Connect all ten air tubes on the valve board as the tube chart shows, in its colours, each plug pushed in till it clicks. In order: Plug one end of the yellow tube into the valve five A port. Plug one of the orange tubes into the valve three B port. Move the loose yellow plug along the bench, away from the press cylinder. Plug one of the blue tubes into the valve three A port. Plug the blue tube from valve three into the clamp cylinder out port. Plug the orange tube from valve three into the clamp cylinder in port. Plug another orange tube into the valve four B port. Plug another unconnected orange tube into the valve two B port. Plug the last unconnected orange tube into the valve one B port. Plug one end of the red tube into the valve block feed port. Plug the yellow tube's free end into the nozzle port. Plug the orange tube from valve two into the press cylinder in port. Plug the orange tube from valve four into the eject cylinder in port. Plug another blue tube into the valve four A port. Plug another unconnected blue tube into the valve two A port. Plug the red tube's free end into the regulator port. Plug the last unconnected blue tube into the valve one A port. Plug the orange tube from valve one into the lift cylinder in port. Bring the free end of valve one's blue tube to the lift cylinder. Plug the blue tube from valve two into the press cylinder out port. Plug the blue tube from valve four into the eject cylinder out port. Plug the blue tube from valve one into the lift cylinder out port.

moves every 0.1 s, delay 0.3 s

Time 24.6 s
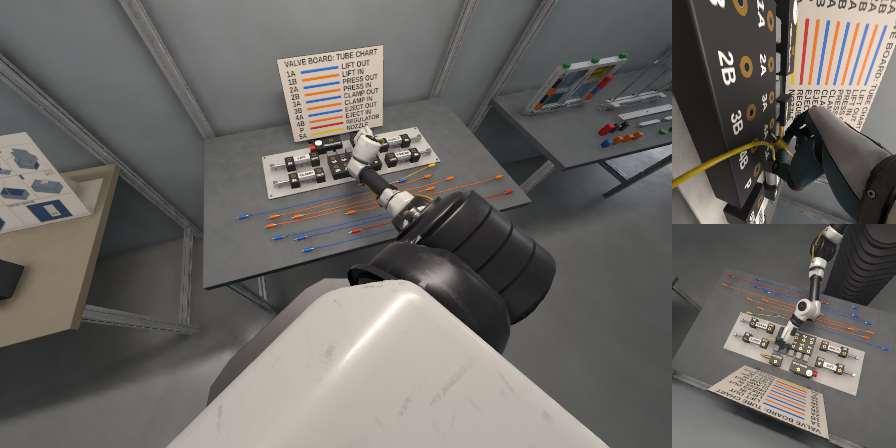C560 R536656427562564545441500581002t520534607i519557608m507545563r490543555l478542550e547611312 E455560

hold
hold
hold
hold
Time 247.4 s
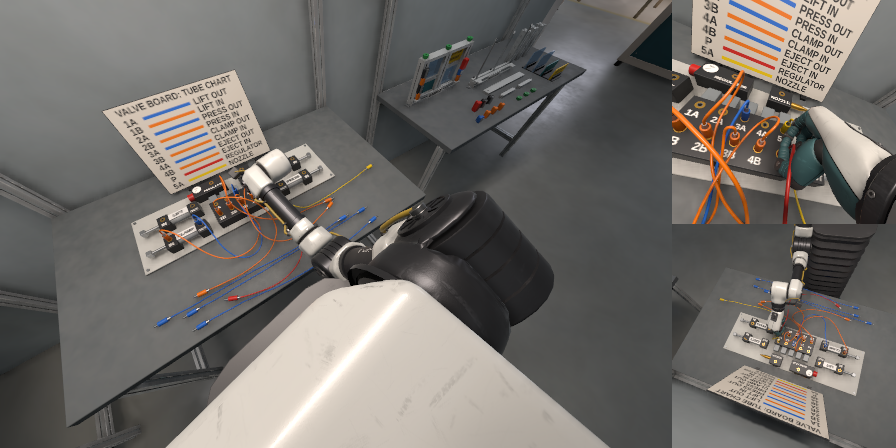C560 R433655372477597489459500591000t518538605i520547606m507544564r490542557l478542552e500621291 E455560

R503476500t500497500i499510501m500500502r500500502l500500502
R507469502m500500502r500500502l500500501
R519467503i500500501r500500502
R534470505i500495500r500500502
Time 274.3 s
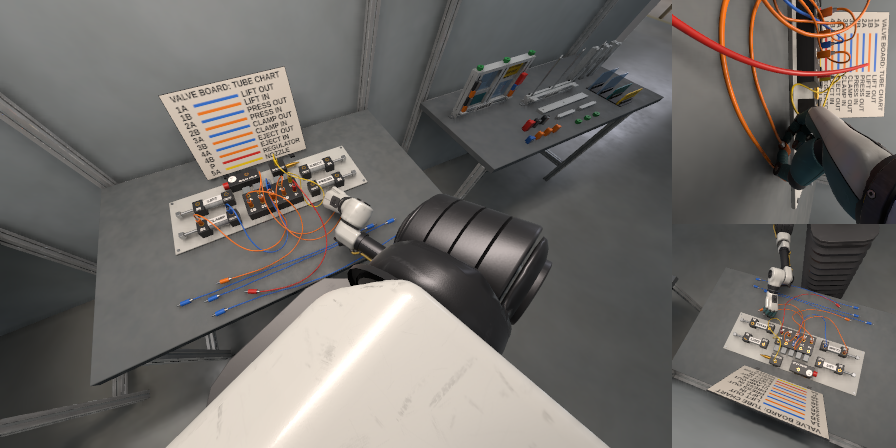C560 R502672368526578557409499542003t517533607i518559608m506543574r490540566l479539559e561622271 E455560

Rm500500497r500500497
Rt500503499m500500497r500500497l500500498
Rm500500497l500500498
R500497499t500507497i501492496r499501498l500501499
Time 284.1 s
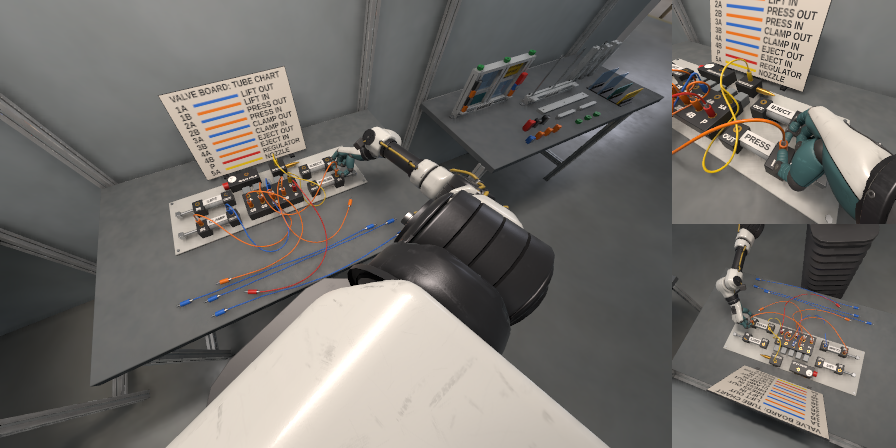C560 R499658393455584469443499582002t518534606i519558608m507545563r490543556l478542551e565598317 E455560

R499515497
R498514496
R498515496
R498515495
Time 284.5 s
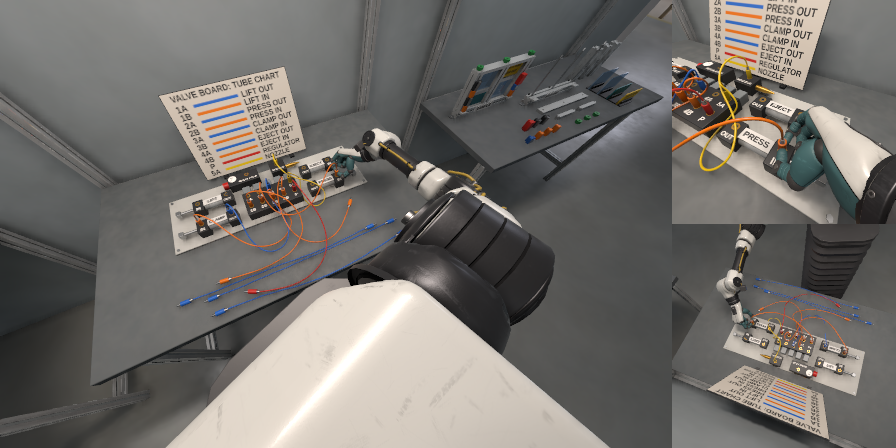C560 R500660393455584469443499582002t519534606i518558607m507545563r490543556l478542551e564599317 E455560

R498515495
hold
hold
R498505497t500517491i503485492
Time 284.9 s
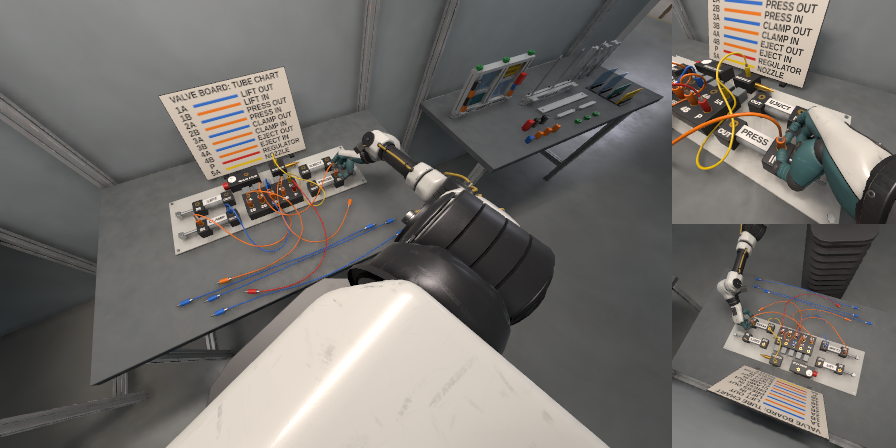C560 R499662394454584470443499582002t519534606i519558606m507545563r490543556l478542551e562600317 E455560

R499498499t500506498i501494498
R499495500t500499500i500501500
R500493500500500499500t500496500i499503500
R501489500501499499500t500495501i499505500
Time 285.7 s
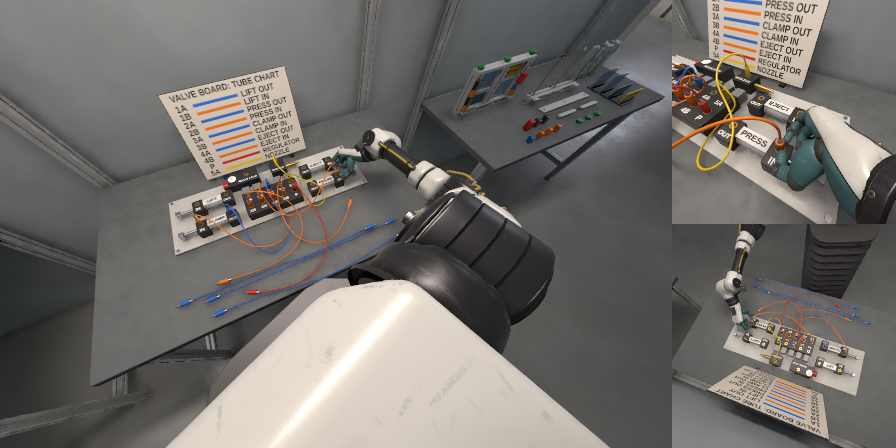C560 R500659393456584469442500581008t519530607i518561607m507545563r490543556l478542551e565598317 E455560

R505478503512491486500m500500506r500499503l501499503
R504478502513491485500m500499505r500498504l500500502
R503479500513491485500m500499504
R503480499513491485500t499500501l500500502
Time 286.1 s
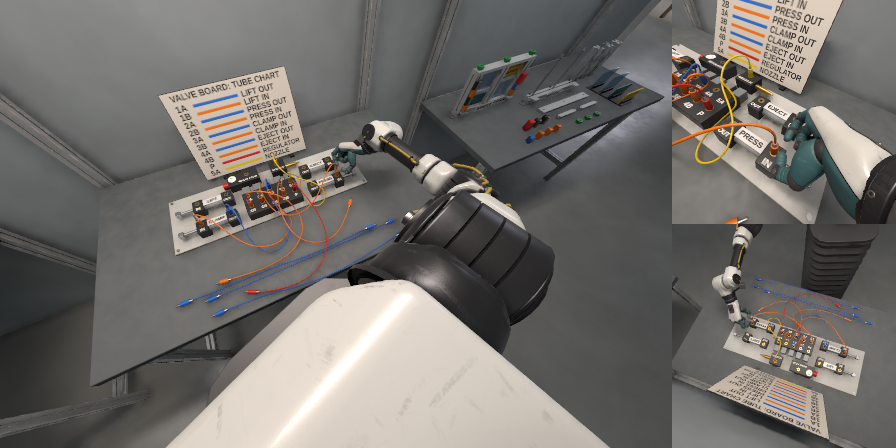C560 R503653395469592475436499576010t518529606i518564607m507545569r490541561l478540555e568594318 E455560

R502481498513490485500r500500502
R501482497512489486500l501500502
R500483495512489486500r500501501
R501484493512489485500r500501501
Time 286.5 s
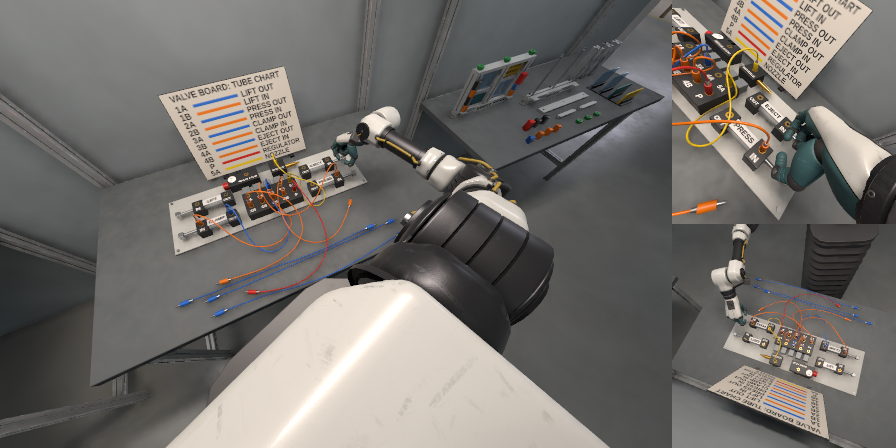C560 R505646396491599489426501568010t518529606i518564608m507544574r490539564l478540557e571591318 E455560

R501487491511489485500l500500501
R500489488510489485500
R500492486510488484500
R500494484510488484500
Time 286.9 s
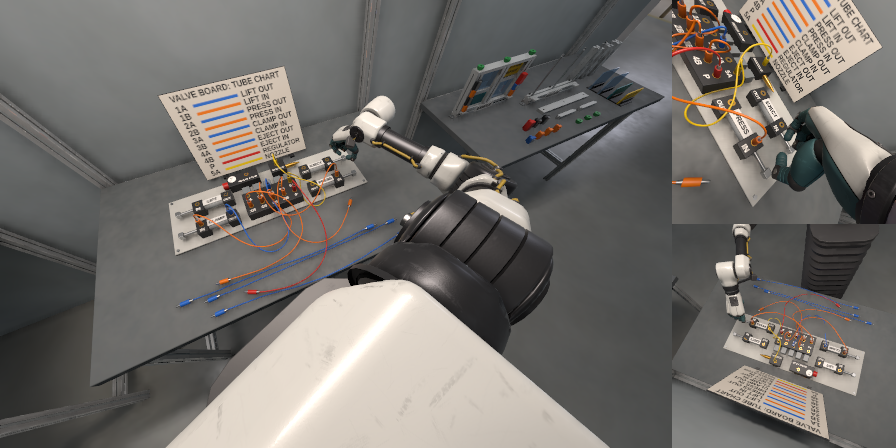C560 R507640395511599505418506557010t517529607i518564608m507544574r490540566l479540559e573590317 E455560

R500497484510487485500
R500499483510487485500
R500500483510487486500
R500502482510487486500
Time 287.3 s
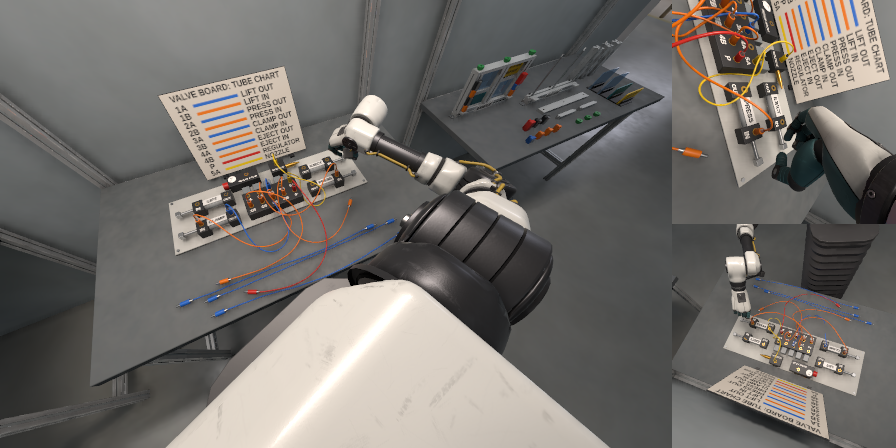C560 R508637391529593522412517545010t517529607i518564608m507544574r490540566l478540559e572594315 E455560

R500502482510486486500
R500505481510486487500
R501506480510485488500
R502512478511485491500
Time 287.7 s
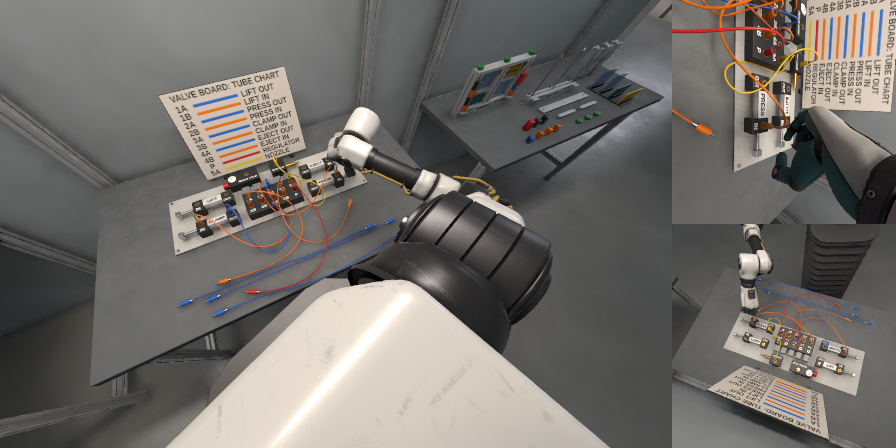C560 R509637385540583540409528532010t517529607i518564608m507544574r490540566l478540559e571601308 E455560

R503517476512485495500
R505526477510489504500
R505531479507494513500
R506534483503500519500
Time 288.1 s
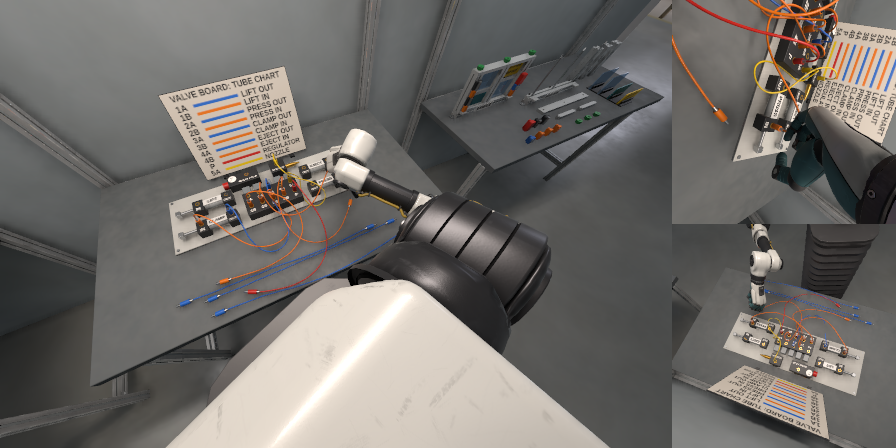C560 R510640378541569559409538518010t517529607i518564608m507544574r490540566l478540559e574606297 E455560

R504533487499503520500
R503530491497505519500
R501527493496506516500
R500522495495506512500
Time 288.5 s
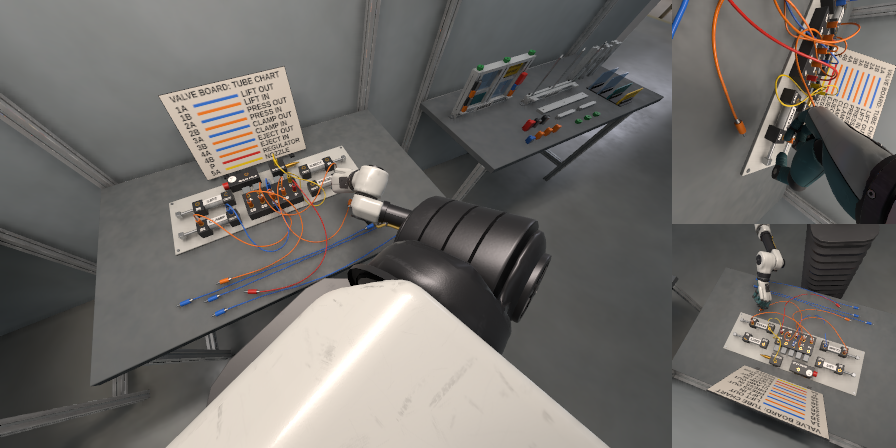C560 R511652371525570567403520516010t517529607i518564608m507544574r490540566l478540559e584602287 E455560

R500516497495505508500
R499508499497503504500
R499503500
hold
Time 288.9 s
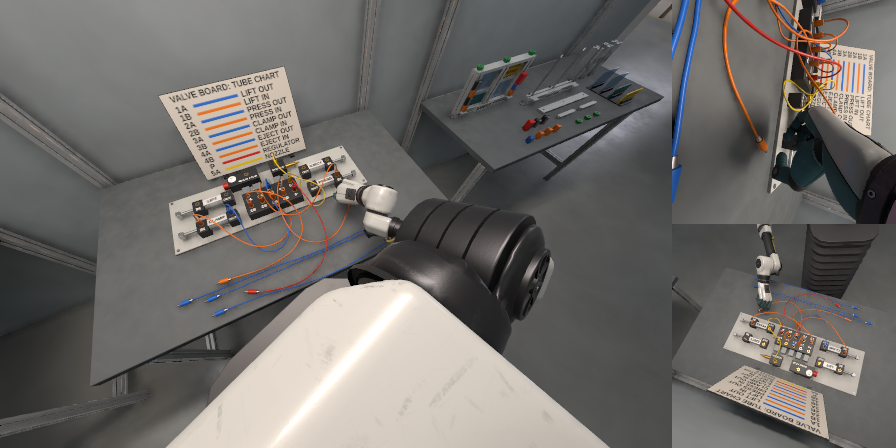C560 R512663368516577561403502522010t517529607i518564608m507544574r490540566l478540559e583604282 E455560

hold
hold
R499504500500500500500
R500510501
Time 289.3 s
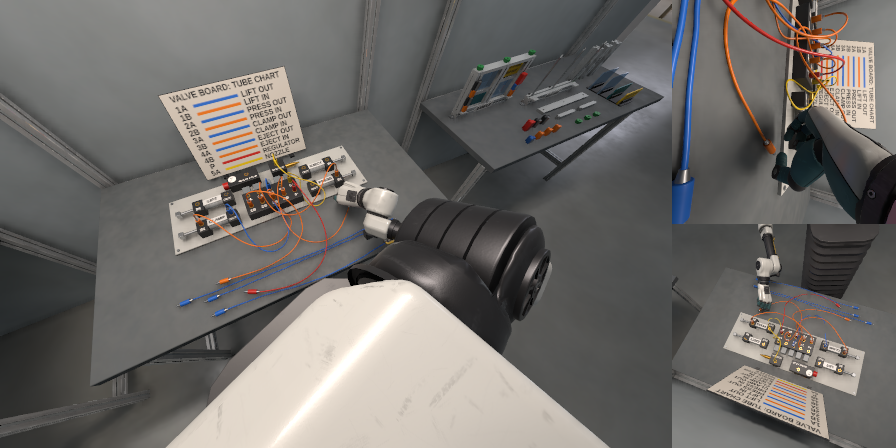C560 R512665368515579560403500524010t517529607i518564608m507544574r490540566l478540559e583605281 E455560

R500515501
R499514500
R499512499
R498508499
hold
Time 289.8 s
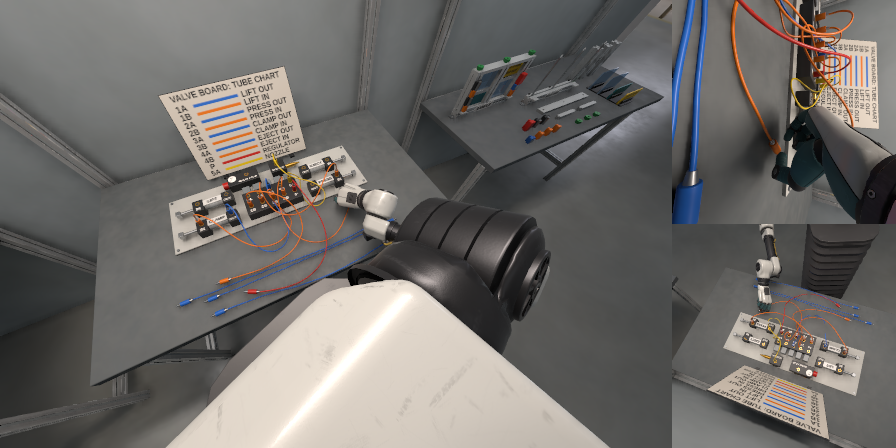C560 R512669369515579560403500524010t517529607i518564608m507544574r490540566l478540559e579608279 E455560

hold
hold
R500500500t500505500i500495500
hold
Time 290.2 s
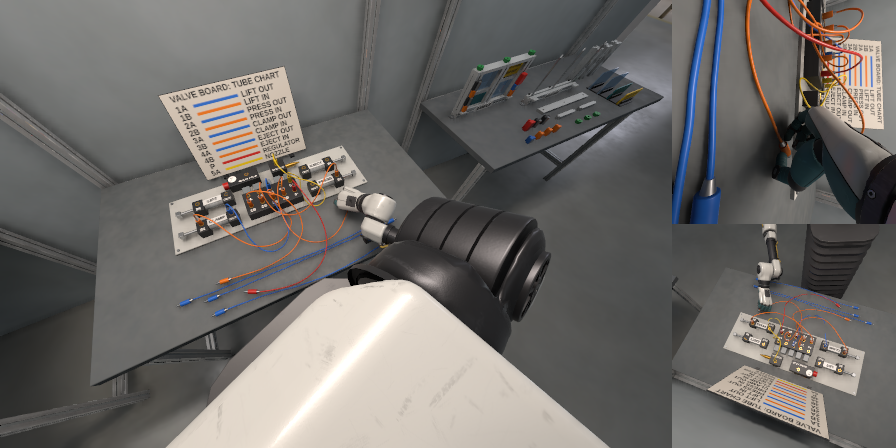C560 R512672368515579560403500524009t517529607i518564608m507544574r490540566l478540559e578610278 E455560

Ri500495500
R499501500i501495500
Rt501498500i500499500
Rt501500498i500498498m500500499r500500498l501500499
Rt501502498i500498498m500500497r500500497l501500497
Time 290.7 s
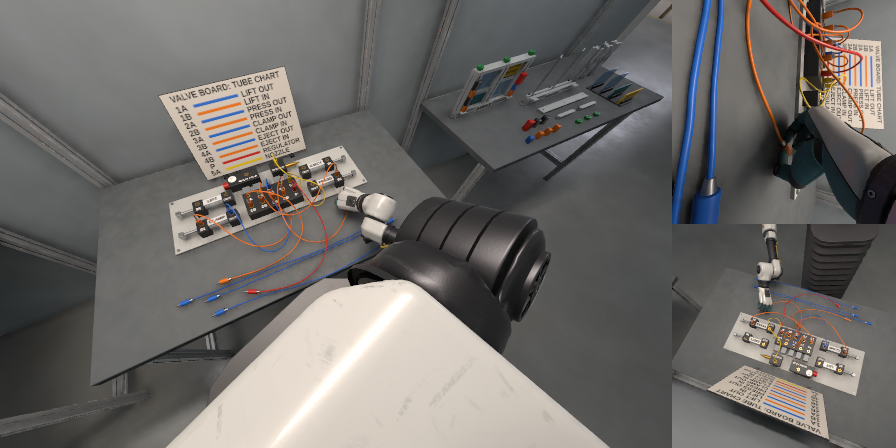C560 R512672369515579560403500524003t517533607i518560608m507544574r490540566l478540559e578610278 E455560

Rt501504498i501497499
Rt501503499m500500497r500500497l501500498
Rm500500497r500500497l500500498
R500498500500499499500t501506498i501493498m500500497l500500498
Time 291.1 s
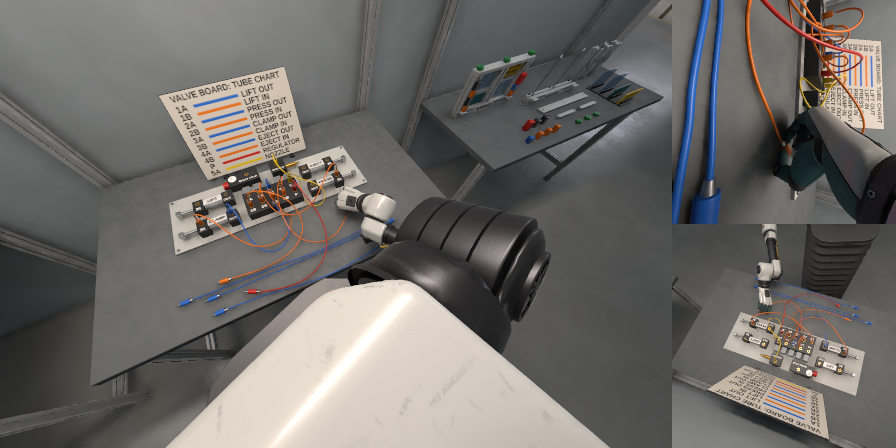C560 R512672369515579560403500524003t517533605i518559606m507544572r490540564l479540557e578610278 E455560

R499493500502497498500t501511495i502489495m500500497r500500497l500500498
R499485500504495496500t501514493i502486492m500500497l500501498
R498475500506493494500t501511495i502489494m500500497r500501497l501501498
R499468500507491490500t500506497i499493496m500500497l500501498
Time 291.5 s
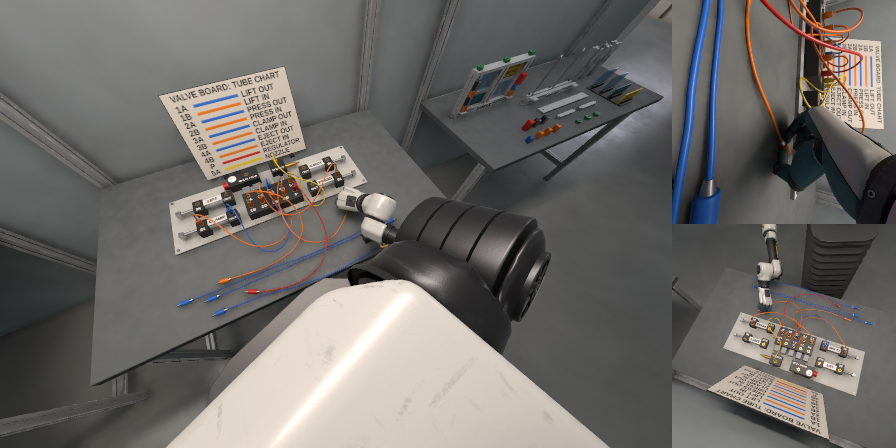C560 R512672369515579560403500523002t518534606i519558608m507544568r490540561l479540555e579609279 E455560

R500465500508490487500t501506498r500501498l500501498
R503467501509490484500m500501498r500501498
R507473503509492482500
R512478505509494481500
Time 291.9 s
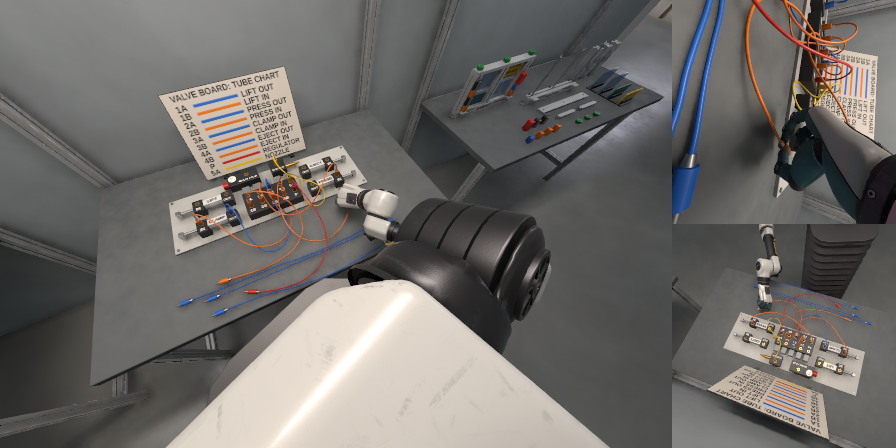C560 R512662369516572568401508514002t517534606i520558608m507544564r490541558l479541552e585602283 E455560

R515483507508496480500r499501499
R519487508507499480500
R523491509507501480500
R527493511507504480500
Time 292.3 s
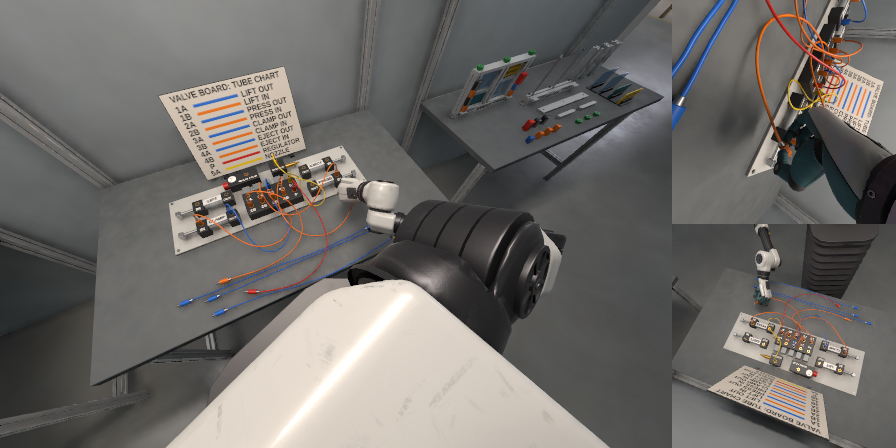C560 R516652370524559577405530506002t517534606i518558608m507545563r490541557l478542551e589594289 E455560

R532495513507507480500
R534496515507509481500t501508496i501492496r500501500
R535495516507511482500t502509495i502491495
R536494518508512484500t501511495i502489494
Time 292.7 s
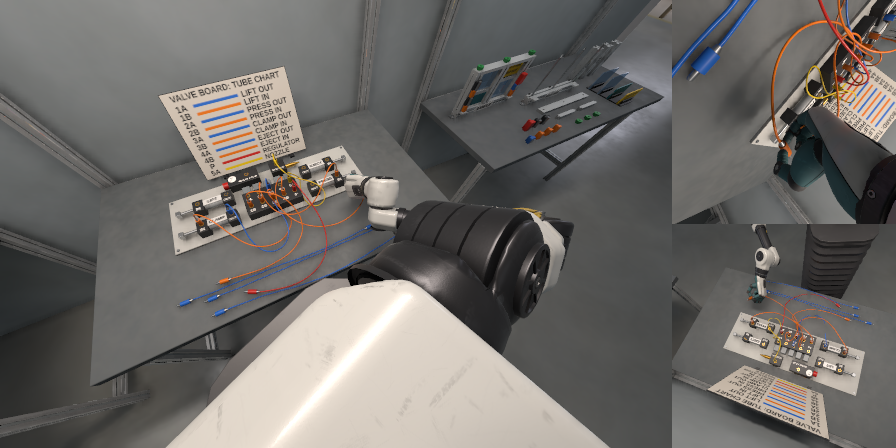C560 R526648374539543581416554511002t517534606i518558608m507545563r490542556l478542551e589594291 E455560

R537492520509513486500t502512494i503488493
R538491521510514487500t502514493i503487492
R538488523511515489500t502515492i502485491
R534486526511515493500
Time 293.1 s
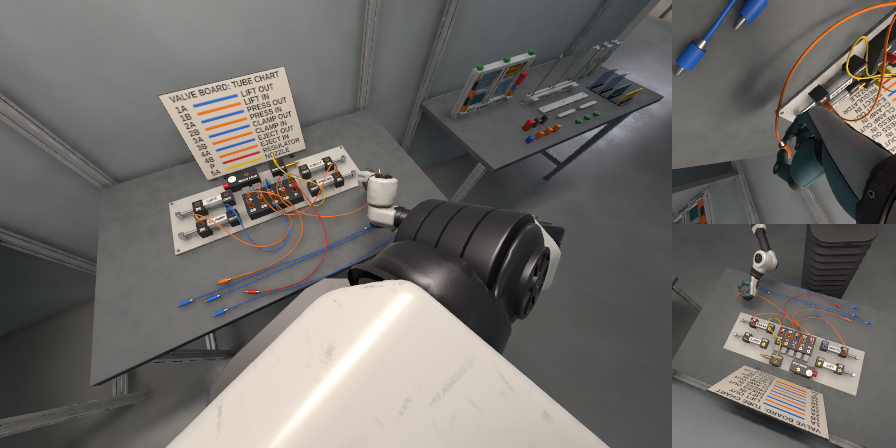C560 R542646381558525577433569528002t518534606i518558608m507545563r490543556l478542551e587596291 E455560

R527483530512515499500
R514482531511513506500
R499483528509510513500
R487487521506507518500
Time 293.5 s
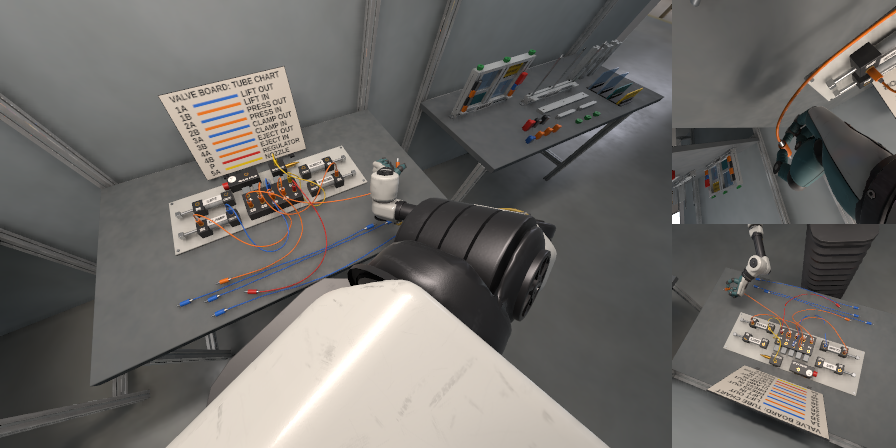C560 R557641390575507566450571550002t518534607i518558608m507545563r490543556l478542551e584597295 E455560

R481490515505505520500t500511494i502489493r500501499l500500499
R478492511504504520500t500507497i502493496
R478493509503504520500
R479494508502504521500
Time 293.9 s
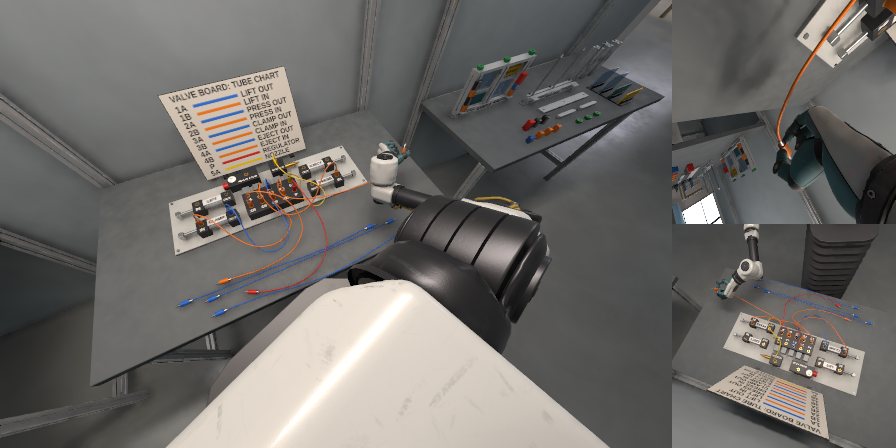C560 R557636399581514557446555564002t518534607i518558608m507545563r490543556l478542551e581597301 E455560

R480494508502504521500i501493496
R480495507502505521500
R480495507501505521500
R480495506501505521500
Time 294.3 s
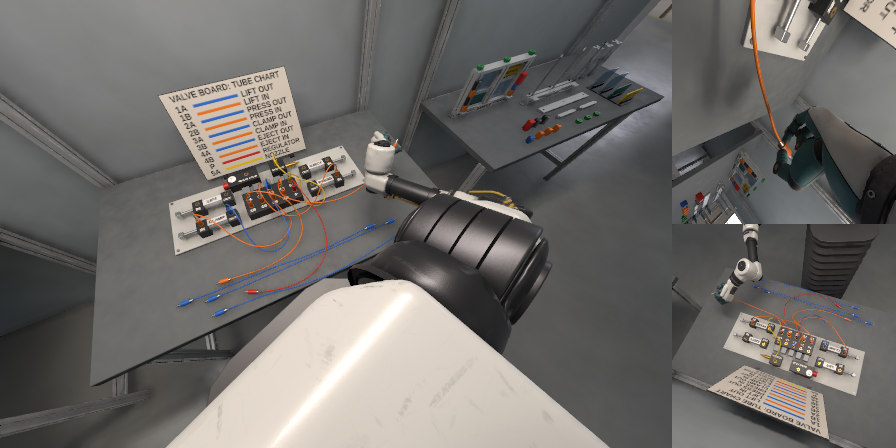C560 R549635403578534553437536569002t518534607i519558608m507545563r490544555l478542550e579596304 E455560

R480495506501505520500
R480496506500505520500
R480497506500505521500
R480497506499505521500
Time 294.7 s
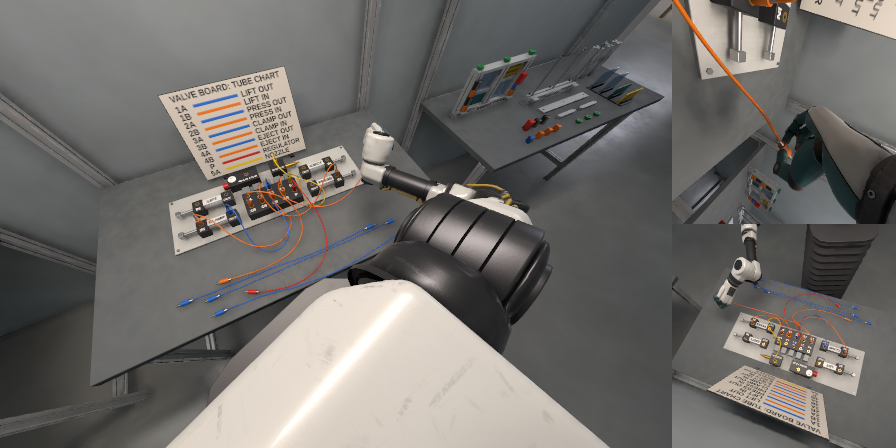C560 R541634406569554549435517574002t518534607i519558608m507545563r490544555l478542550e577596307 E455560

R480497505499506521500
R480497505499506520500
R479498505499506520500
R479499504498505520500
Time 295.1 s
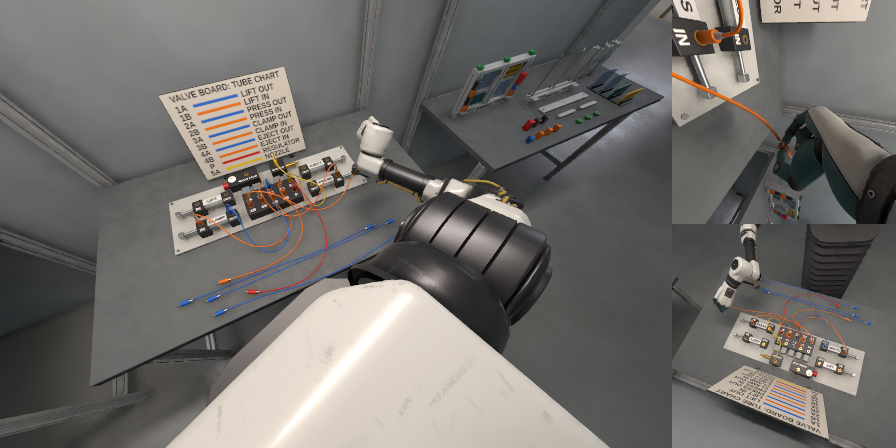C560 R534634408555571544438499578002t518534607i519558608m507545563r490544555l478542550e575596309 E455560

R478498504497505521500
R479499504497506521500
R478499504497506520500
R478500503496506520500
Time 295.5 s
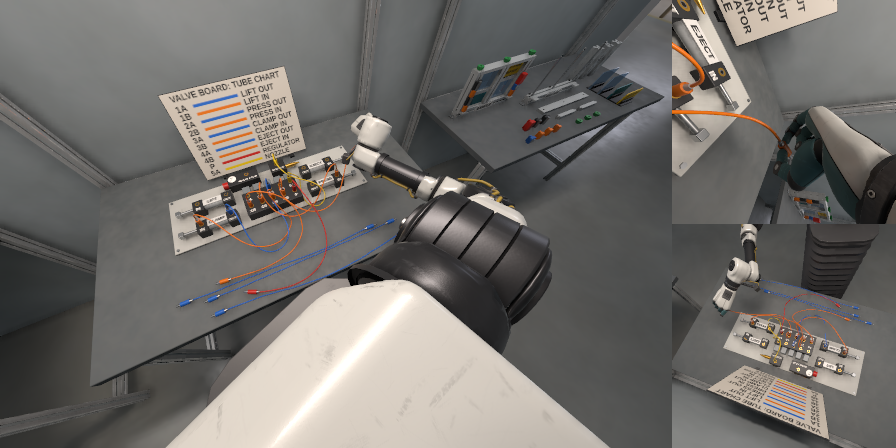C560 R525634410537585539446485583002t518534607i519558608m507545563r490544555l478542550e573598310 E455560

R477499503496506520500
R477499503495506520500
R476500503495506520500
R475499503495506520500
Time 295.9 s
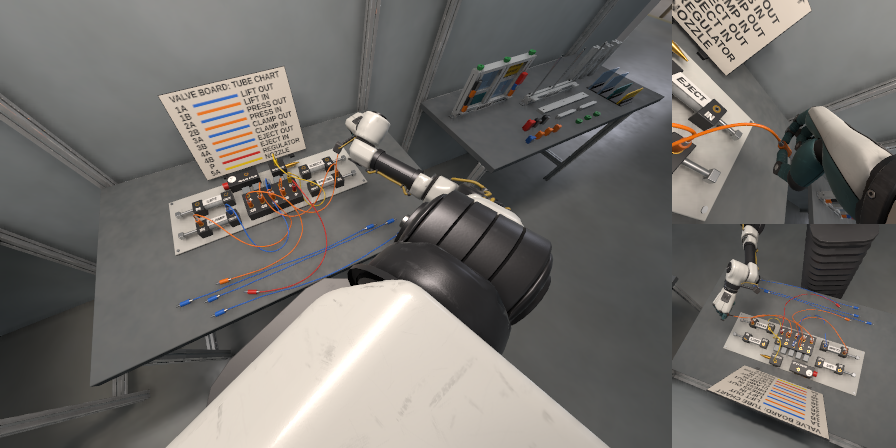C560 R516635412515593532459476588002t518534607i519558608m507545563r490544555l478542550e568600311 E455560

R474500501494506519500
R473499500494505519500
R472500499493505519500
R472502499492505519500
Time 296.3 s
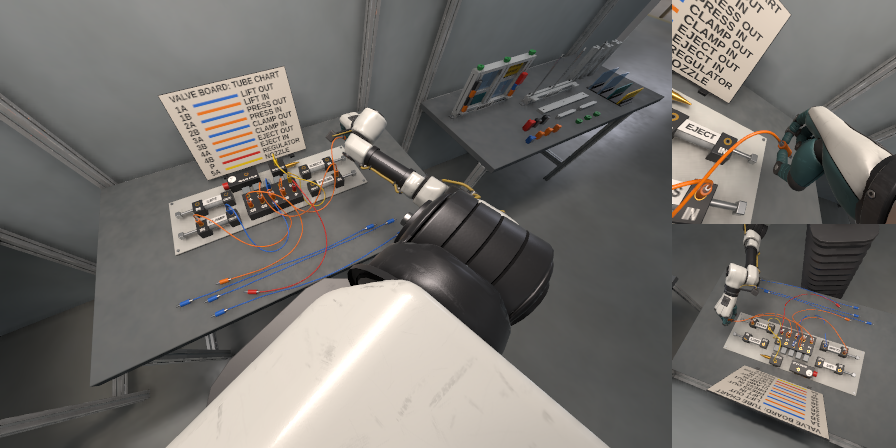C560 R506636413492596525473473593002t518534607i519558608m507545563r490544555l478542550e562604312 E455560

R473505498491505519500
R476512499490506518500
R481520500489508516500
R487525501489509513500
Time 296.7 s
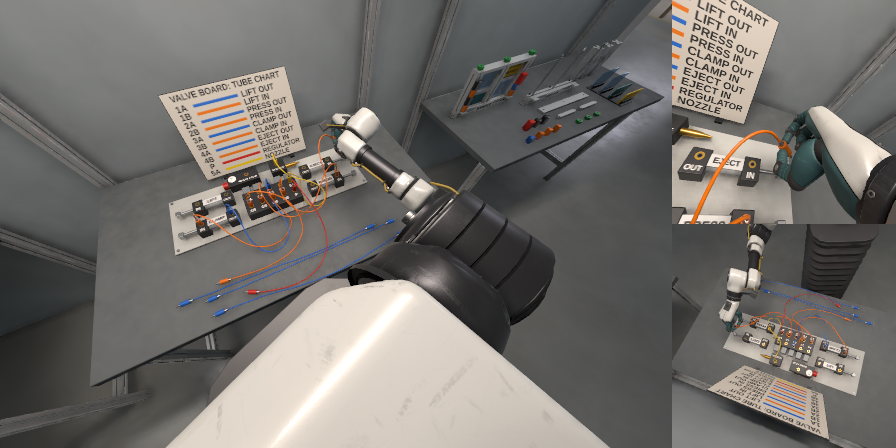C560 R495637413469593517486478597002t518534607i519558608m507545563r490544555l478542550e556607313 E455560

R492527501489509511500
R497526502491508508500
R499522502493507506500
R499515501496505503500
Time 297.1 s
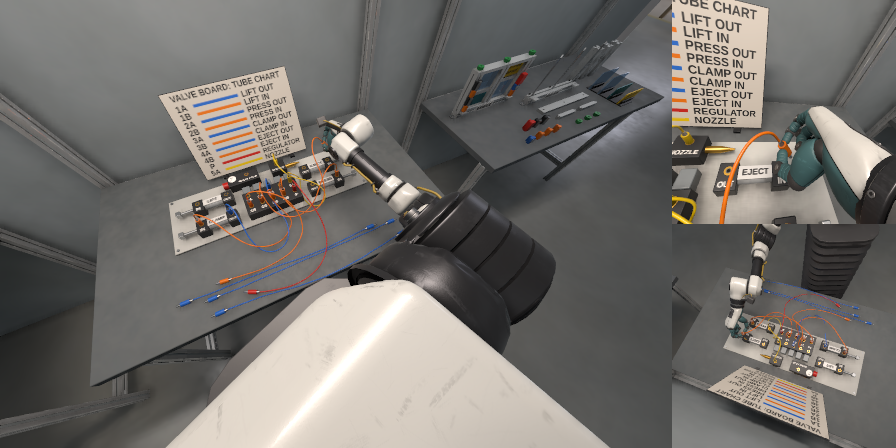C560 R487645413451587508500490600002t518534607i519558608m507545563r490544555l478542550e548611312 E455560

R499506500498502501500
hold
hold
hold
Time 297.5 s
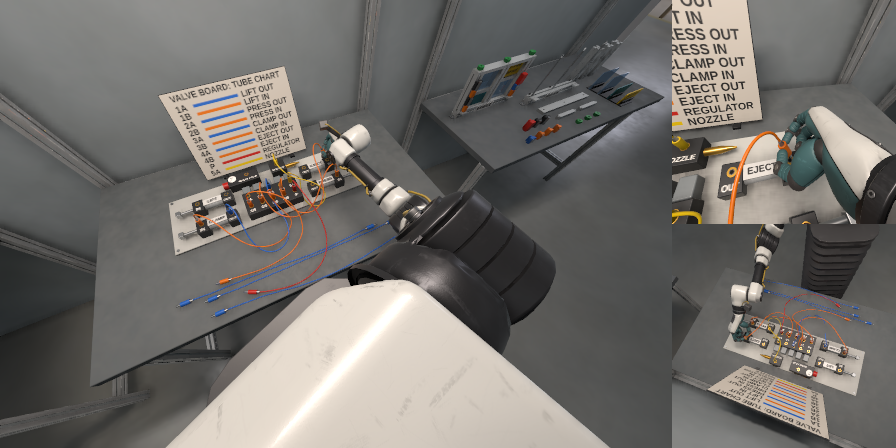C560 R486653414445584505508500600002t518534607i519558608m507545563r490544555l478542550e544612312 E455560

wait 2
R501498497
hold
R501498498
hold
R500498499
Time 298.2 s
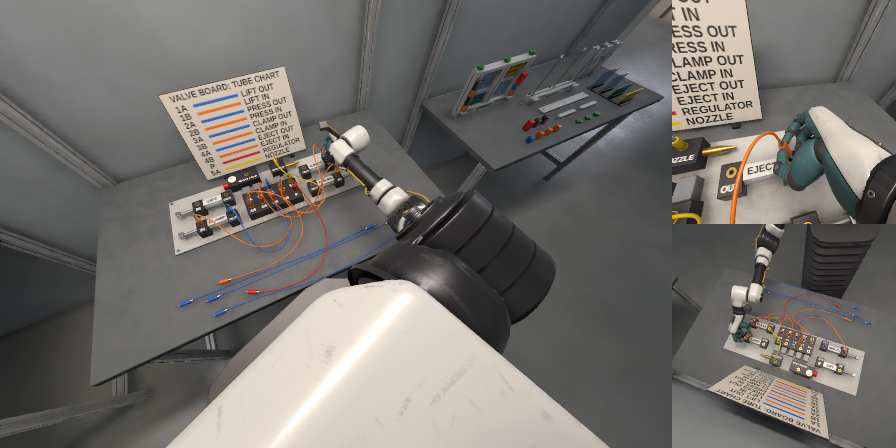C560 R487653413446584505508500600002t518534607i519558608m507545563r490544555l478542550e545612312 E455560

hold
R499500499t500506497
R497502500
R497505501t500505498
R498505500i501494496
R501504499
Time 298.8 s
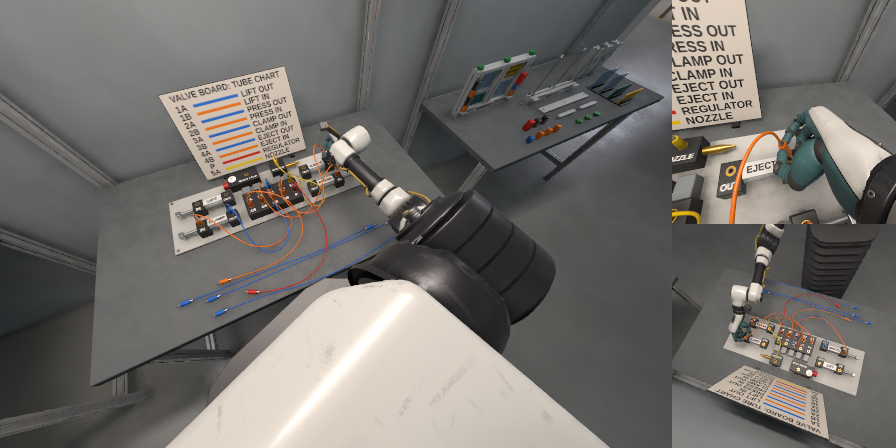C560 R487654413446584505508500600002t518534607i519558608m507545563r490544555l478542550e544612312 E455560

R502502498
R505502498
R507500498t500505498
R509500497
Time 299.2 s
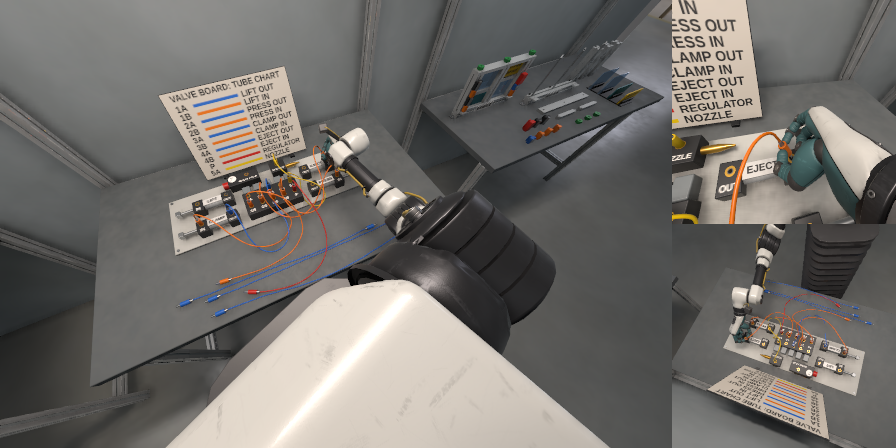C560 R486656414446584505508500600002t518534607i519558608m507545563r490544555l478542550e543612312 E455560

R510501497t500506497i501493496
R508502497t500508496i501492495
R504503498t500509496i501491495
R501504498t500510495i502490494
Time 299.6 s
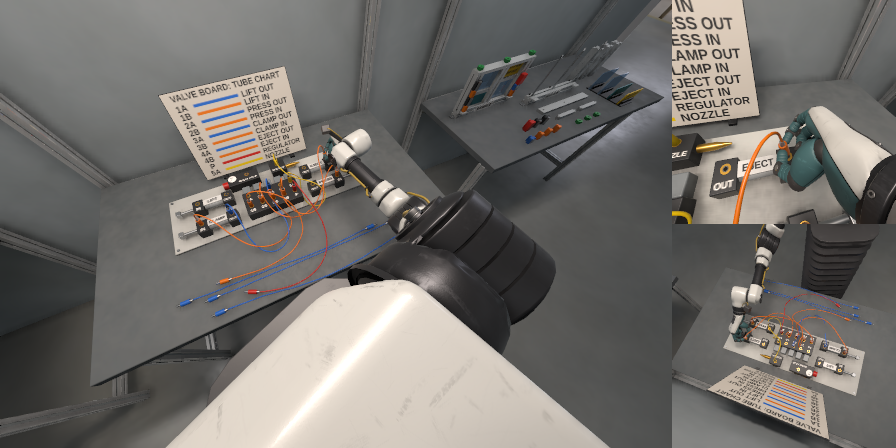C560 R489656414446584505508500600003t518533607i519558608m507545563r490544555l478542550e546612312 E455560

Rt500511495i502489494
Rt501512495
hold
hold
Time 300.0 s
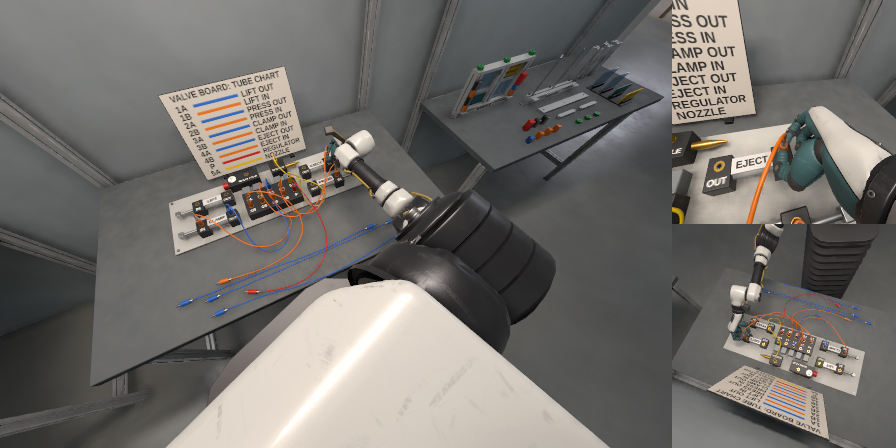C560 R490657414445584505508499600003t518533606i518558607m507545563r490544555l478542550e547612312 E455560

R499502498t502517491i504484490r500499501l501500501
R499502498t502521488i504481487
R499505497t502521487
R499508497i504480486
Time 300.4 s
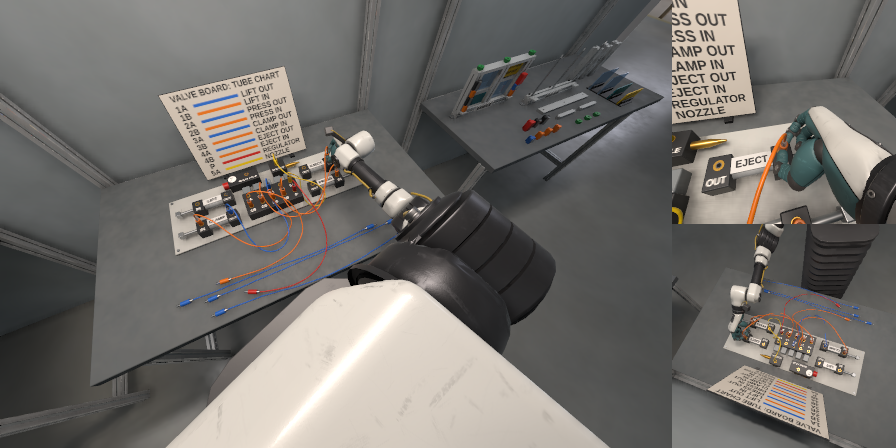C560 R491657413445584505508500600002t518534607i518558607m507545563r490544555l478542550e546612312 E455560

R499511497i504480486r500501499
R499513498
R499515498
R499517497
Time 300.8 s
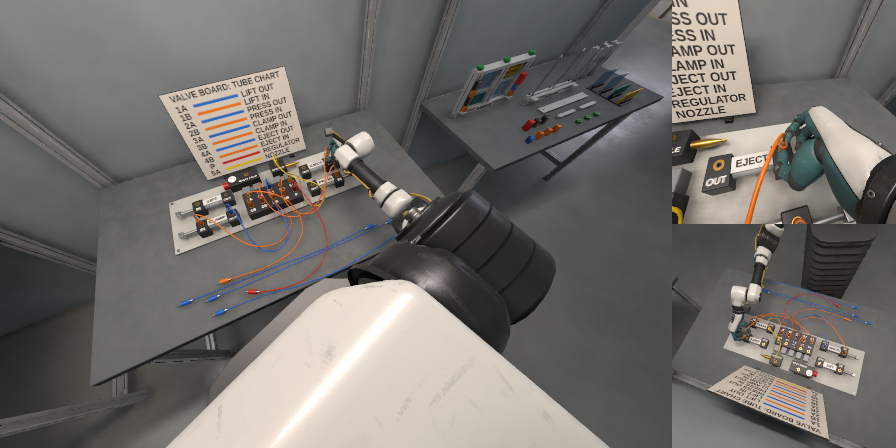C560 R490658414445584505508499600002t518534606i519558607m507545563r490543556l478542551e546612312 E455560

R499516497
R498517496t502522487i503481488
R497517496
R497517496
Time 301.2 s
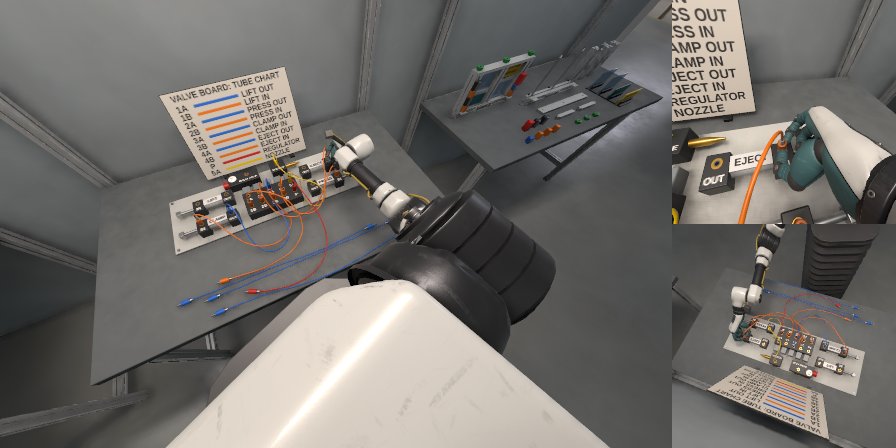C560 R490660414445583506508498600002t518534606i519558606m507545563r490543556l478542551e545612312 E455560

hold
hold
R499506497t502517491i502485492
R500498498t500506498i500494498
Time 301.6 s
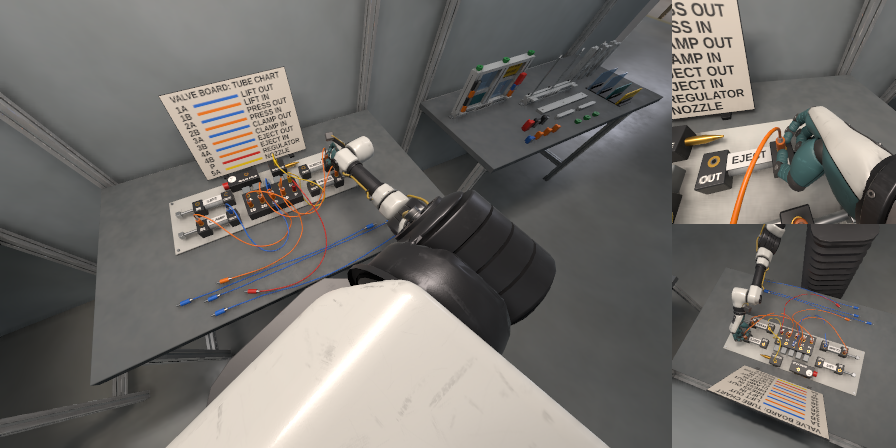C560 R490661415445583506508498600002t518534606i520558606m507545563r490543556l478542551e543613313 E455560

R501495499t500499500i500501500
R501493498t500496500i500503500
R501490498t500495501i500505500
R503486498t500497500i500504500
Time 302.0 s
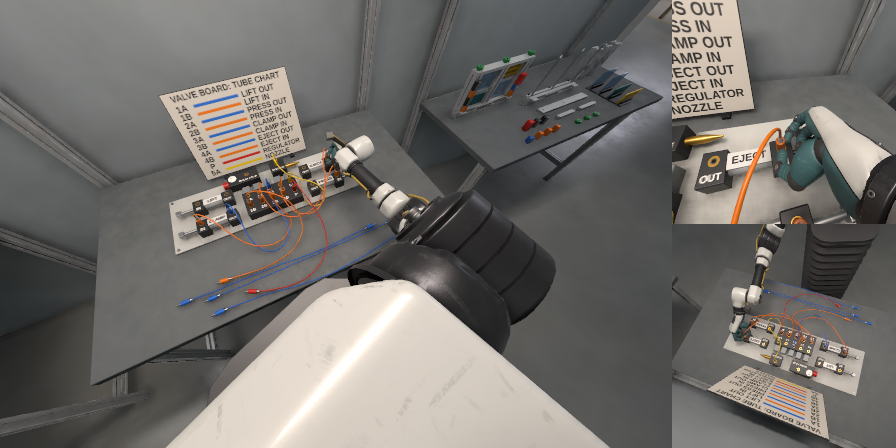C560 R491661413446584505508500600002t518534607i519557607m507545563r490543556l478542551e545612311 E455560

R507479498i500503501m500499505r500500503l500499503
R511473497i499502501m500499506r500498506
R513467490i499502501m500500506r500496505l501497504
R512464481m500500506r500498505l501499504
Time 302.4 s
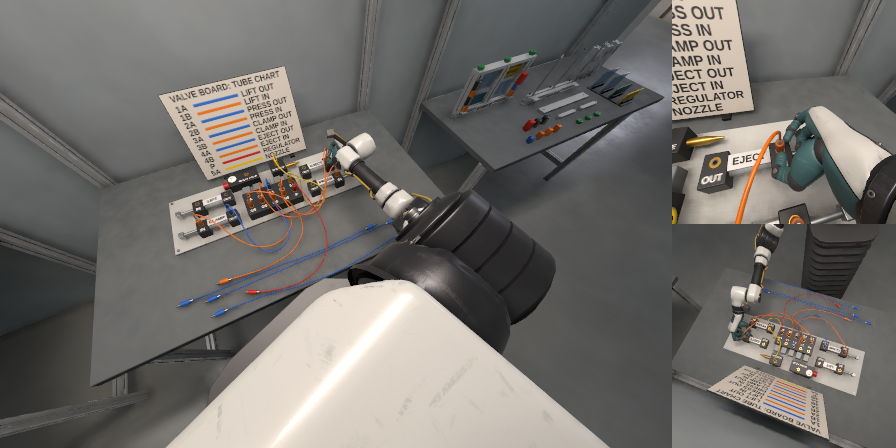C560 R492658413446584505508500600009t518529607i519562606m507545563r490543556l478542551e549611311 E455560

R508469471m499500505r500500503l500499504
R503478466r500501503
R499486469m500500502r500500502l500500502
R498491476l501500502
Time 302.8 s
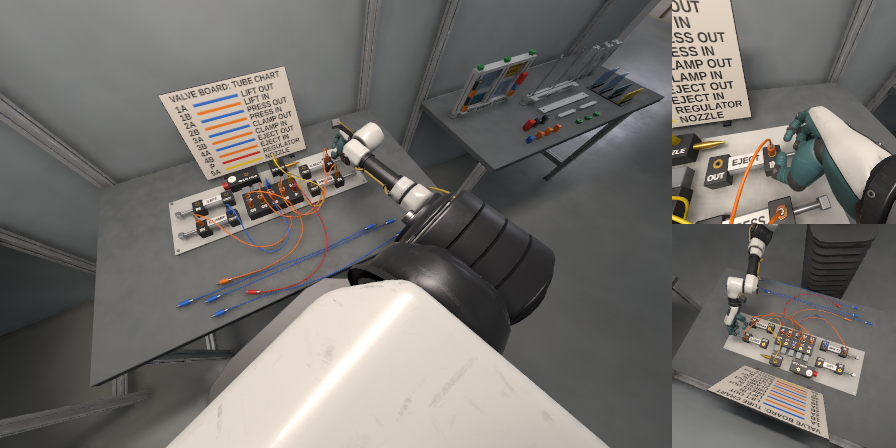C560 R497646408446584505508500600009t518529607i518564607m507544571r490540563l479539556e564604310 E455560

R498495487r500499501
hold
hold
hold
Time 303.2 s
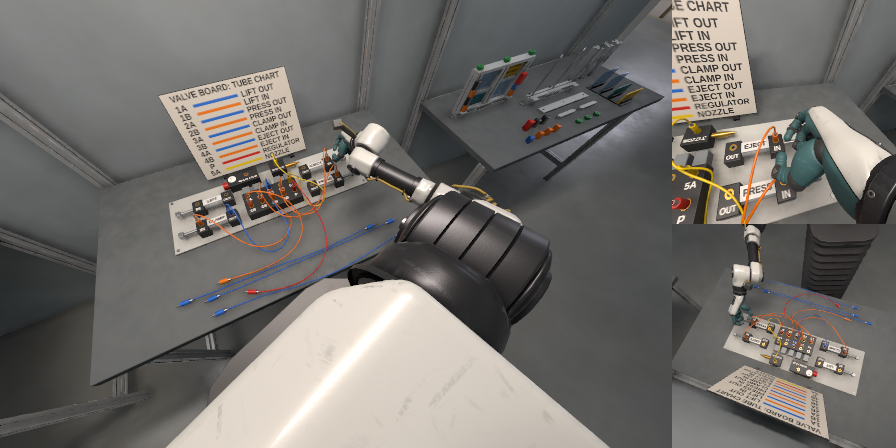C560 R497641398446584505509499600009t518529607i518564607m506544574r490541565l479539559e573600308 E455560

hold
hold
hold
R499499500
